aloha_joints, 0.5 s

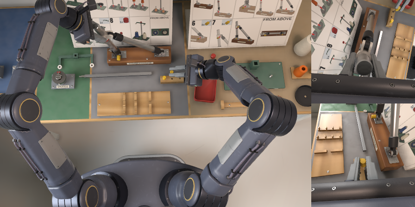R joints 13 36 1 101 46 48 43, 506 -129 918, 19 77 -60, 98 -11 17, 12. L joints 1 43 11 57 1 76 107, 610 124 1046, 6 -48 -87, -98 -17 3, 31. Torso joints 491. Base. Camera 124 -57 1989, 24 0 -97, -4 -100 -1
[0.019, 0.747, 0.195, 0.993, 0.014, 1.334, 1.859, 0.28, 0.235, 0.626, 0.019, 1.767, 0.810, 0.842, 0.752, 0.11, 0.491, 0.000, 0.000, 0.000]

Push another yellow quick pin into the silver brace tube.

[0.019, 0.748, 0.196, 0.993, 0.015, 1.334, 1.859, 0.00, 0.102, 0.548, 0.051, 1.883, 0.641, 0.456, 0.407, 0.00, 0.491, 0.000, 0.000, 0.000]
